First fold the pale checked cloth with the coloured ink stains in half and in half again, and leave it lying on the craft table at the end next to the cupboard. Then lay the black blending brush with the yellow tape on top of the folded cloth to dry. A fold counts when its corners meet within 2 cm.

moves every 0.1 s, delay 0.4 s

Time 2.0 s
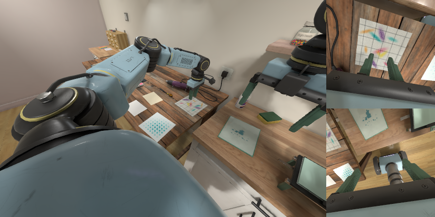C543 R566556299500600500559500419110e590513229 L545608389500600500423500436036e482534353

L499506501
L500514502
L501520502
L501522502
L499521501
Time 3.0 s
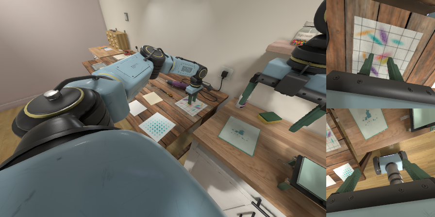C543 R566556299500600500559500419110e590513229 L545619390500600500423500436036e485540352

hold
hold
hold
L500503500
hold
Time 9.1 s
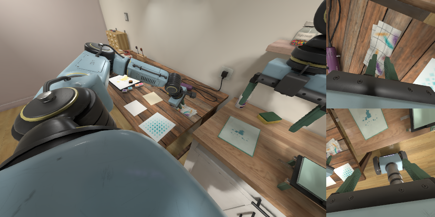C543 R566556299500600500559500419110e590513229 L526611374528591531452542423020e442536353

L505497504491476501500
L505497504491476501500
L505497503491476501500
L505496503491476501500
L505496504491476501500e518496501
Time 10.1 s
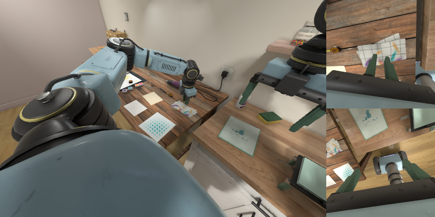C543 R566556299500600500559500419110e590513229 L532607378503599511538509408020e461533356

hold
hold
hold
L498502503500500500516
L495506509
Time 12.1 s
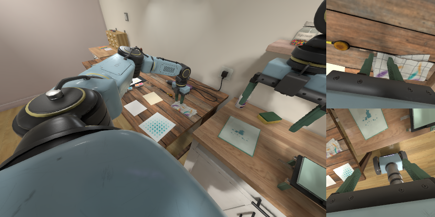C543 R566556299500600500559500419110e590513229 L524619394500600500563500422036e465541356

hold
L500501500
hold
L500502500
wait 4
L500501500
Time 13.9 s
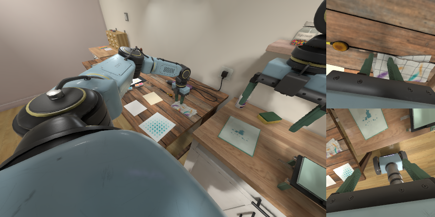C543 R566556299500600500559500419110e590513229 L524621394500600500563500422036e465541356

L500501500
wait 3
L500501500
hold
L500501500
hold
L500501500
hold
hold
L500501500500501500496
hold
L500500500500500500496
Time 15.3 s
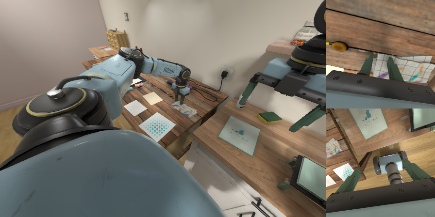C543 R566556299500600500559500419110e590513229 L524621394500600500563500422036e465541356

hold
L500501500500500500496
hold
L500500501500500500496
hold
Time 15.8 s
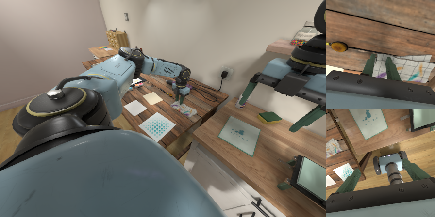C543 R566556299500600500559500419110e590513229 L524621394500600500563500422028e465542356

L500501500500500501496
hold
L500501500500500500496
hold
L499500500500500500497
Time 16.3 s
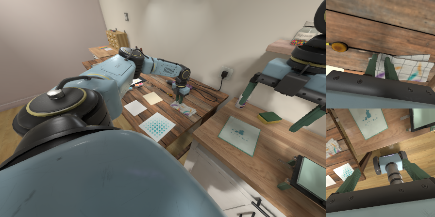C543 R566556299500600500559500419110e590513229 L524621394500600500563499422016e465542356

hold
L500501500501500500497
hold
L500501500500500500497
hold
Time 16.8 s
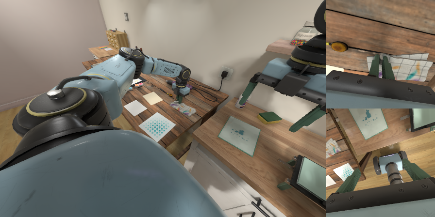C543 R566556299500600500559500419110e590513229 L524621394500600499563500422009e465542356

hold
hold
L500497500500496500500
L499492501500492500506
L496489501500489500500
L492487501500486500500
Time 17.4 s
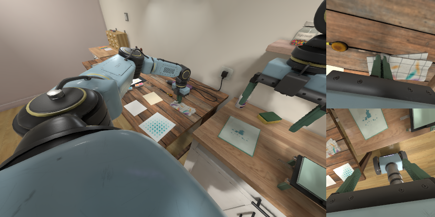C543 R566556299500600500559500419110e590513229 L524621394500600500563500422003e465541356

L489491501500486500500
L488497501500489500500
L491507501500494501500
L495513501
L498510500
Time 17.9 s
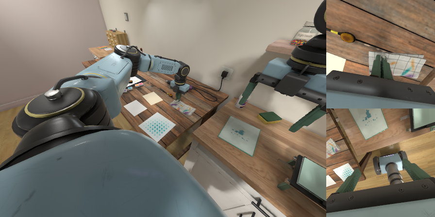C543 R566556299500600500559500419110e590513229 L521616394500600500578500437003e461539356

hold
L500500500
hold
L500500500500500499540
L500500500500500499540
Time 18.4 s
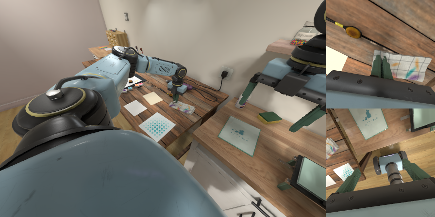C543 R566556299500600500559500419110e590513229 L518619394500600500581500441003e460540356

L500500500500500500540
L500500500500500501529
hold
hold
L500499500
L499491501
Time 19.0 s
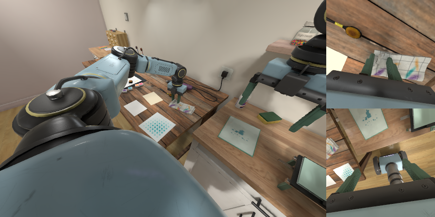C543 R566556299500600500559500419110e590513229 L518619394500600500581500441039e459541356

L499482501
L505476495
L513474487
L521480479500501500500e506490501
L526488475499502500500e512493501
L523494479e513496499
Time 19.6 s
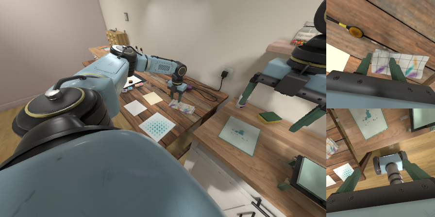C543 R566556299500600500559500419110e590513229 L518616394500600500581500441046e458539355

L516497485500501500500e510497500
L508498492
hold
hold
hold
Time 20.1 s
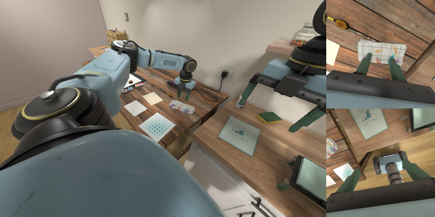C543 R566556299500600500559500419110e590513229 L529606384500600500580500440046e463535356

L499505501500498500500
L498513503500494500500
L498521504500493500500
L498526505500493500500
L498527504500495500500
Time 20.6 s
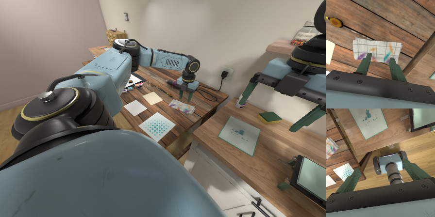C543 R566556299500600500559500419110e590513229 L531606382500600500580500439046e463535356

L499525502
L500518501
L500510500
L499505500
hold
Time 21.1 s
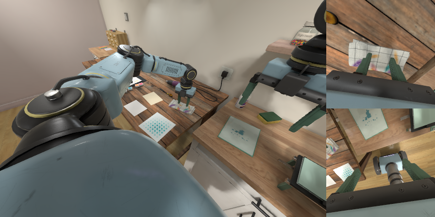C543 R566556299500600500559500419110e590513229 L530620384500600500586500449046e466541356

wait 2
L499503500500500500490
L499503500500500500490
L499504500499499500490
L499504500499500500490
L499503500500500500490
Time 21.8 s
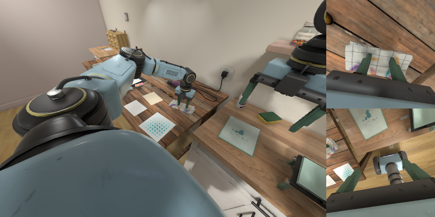C543 R566556299500600500559500419110e590513229 L530622385500600501586500448045e466541356

L499503500500500500490
L499504500500500501490
L499504500500500501491
L499504499499500500491
L499504500499500500495
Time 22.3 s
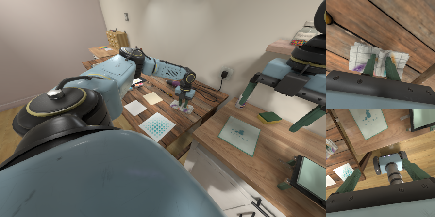C543 R566556299500600500559500419110e590513229 L530622385501600500586500449020e466541356

L499504500500500501495
hold
hold
hold
L500495500498500497500
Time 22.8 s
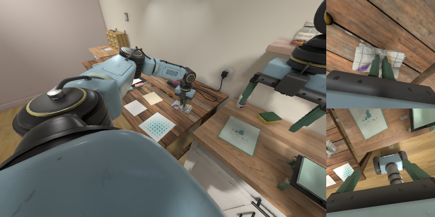C543 R566556299500600500559500419110e590513229 L530621385501600500586500449008e466541356

L500488499496500494500
L502481498494500490500
L505475496492500487500
L511473492491500486500
L517475488491500486500
L522478484492500486500
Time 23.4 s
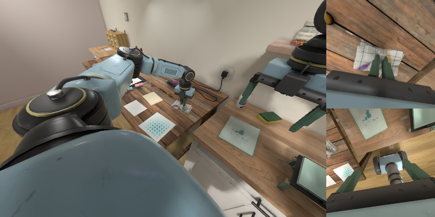C543 R566556299500600500559500419110e590513229 L530619384504600498586495449008e463541355

L525481482492500487500
L526485482491500486500
L524489483491500486500
L515495488491500486500
L506500494491500485500e489506498
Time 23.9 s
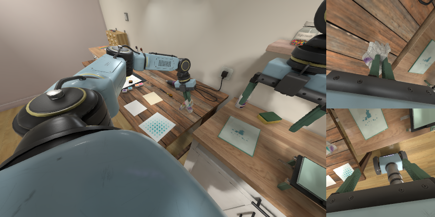C543 R566556299500600500559500419110e590513229 L539605378532593482580463452008e456540355

L494508503491499485500
L483515510491499486500
L478520514493500489500
L477522515496500492500
L477524513498500496500
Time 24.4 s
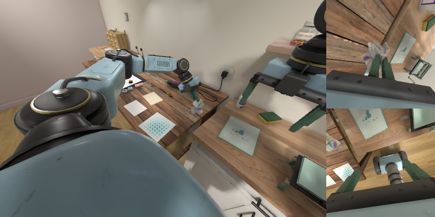C543 R566556299500600500559500419110e590513229 L547601372552579468568439459008e454543355

L478524513
L481520511
L485515509
L492508505
hold
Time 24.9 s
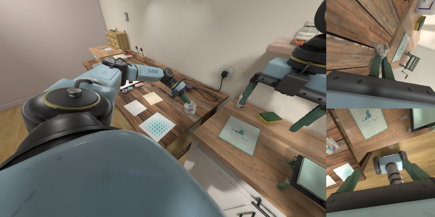C543 R566556299500600500559500419110e590513229 L536612378566565461555424467008e448550353

hold
L500493499500500500540
L499486500500500500540
L498486501501500501540
L498490501502500503540
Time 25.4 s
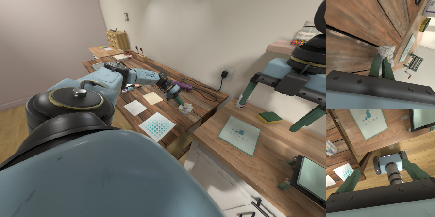C543 R566556299500600500559500419110e590513229 L530618382566564461555424467008e449553353

L501494501504500507540
L504496499506500511540
L508499496508500514535
L510503496510500516500
L509508497511501518500e518489504
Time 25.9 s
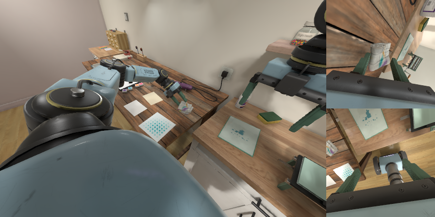C543 R566556299500600500559500419110e590513229 L529613382564567462557425466061e446550353

L507511499511500519500
L506512499511500519500
L504513499511500519500
L502512501511500518500
L502511501510500516500
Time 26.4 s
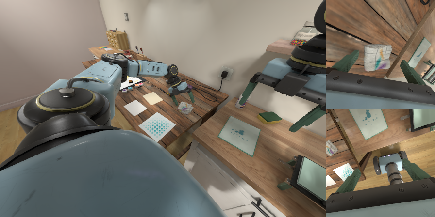C543 R566556299500600500559500419110e590513229 L533614381543587474574450455110e451545354

L501509500509500513500
L500507500507501510500
L500504500503501506500
hold
hold
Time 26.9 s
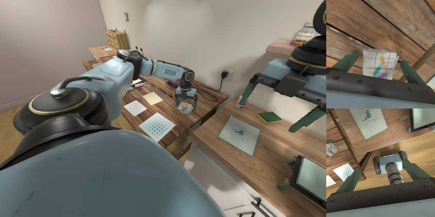C543 R566557299500600500559500419110e590513229 L535621381510599494585488449110e465543355

hold
L500500499500500500460
L500500499500500500460
L500500500500500500460
L500500500500500500469
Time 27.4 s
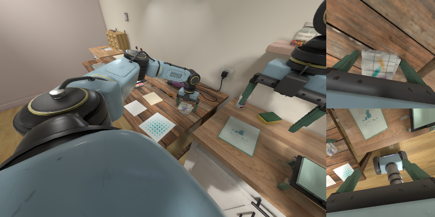C543 R566556299500600500559500419110e590513229 L535623382500600500586500448110e470543355

hold
L500500500
hold
hold
hold
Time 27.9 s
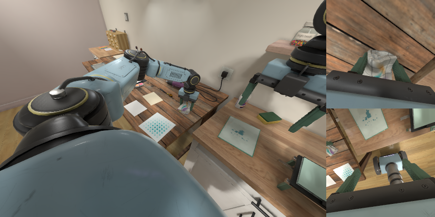C543 R566556299500600500559500419110e590513229 L535623381500600500586500449058e470543355

hold
L500500500500500500538
hold
hold
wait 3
L500494500
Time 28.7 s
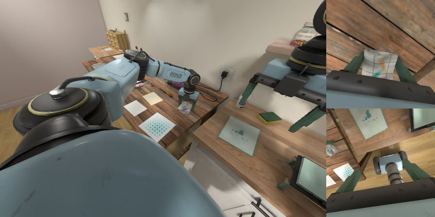C543 R566556299500600500559500419110e590513229 L535623381500600500586500449086e470543355

L500484500
L500475500500504500500e494487501
L500471500500511500500e494486501
L499472502501518500500e494486501
L497476505501523501500
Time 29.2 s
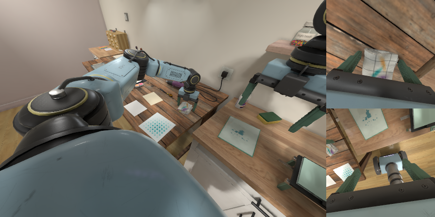C543 R566556299500600500559500419110e590513229 L535620381500600500586500448096e469542355

L493481509500526501500
L489488515500527500500
L486494518501527500500
L486498519501526501500
L486500520501526501500
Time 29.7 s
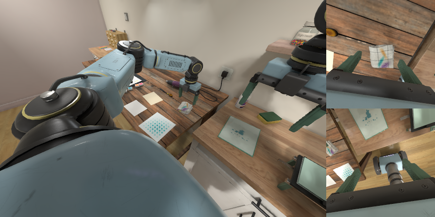C543 R566556299500600500559500419110e590513229 L533605383499600501562501422096e466535356

L486501520501527500500
L485501520501527500500
L485500519502527501500
L485500520502527501500e496498500
L486500520501526501500
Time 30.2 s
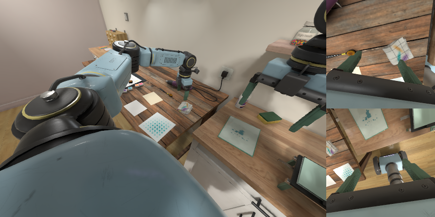C543 R566556299500600500559500419110e590513229 L525604394500600502516503401096e462536356

L486500520501527500500
L486500519501527500500
L485500520501527501500
L485500520501527501500
L485503521501523500500
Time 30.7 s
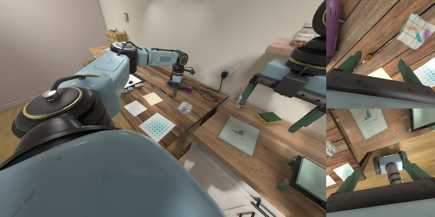C543 R566557299500600500559500419110e590513229 L517605405500600504465504406096e460537356

L482507525501517500500
L482510524501511500500
L485511520
L490509513
L496505505501500501500
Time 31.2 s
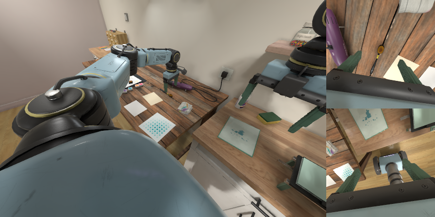C543 R566557299500600500559500419110e590513229 L509606415502600505430505428096e461539356

L500501501
hold
hold
L499506502500501500460
L497512503500502500460
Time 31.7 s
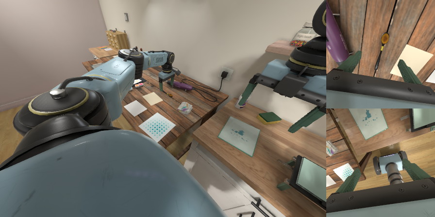C543 R566557299500600500559500419110e590513229 L504610422501600506425505434096e466542355

L497516503500502500460
L498516503500502500460
L498516502500501500469
L498516502
L499515502
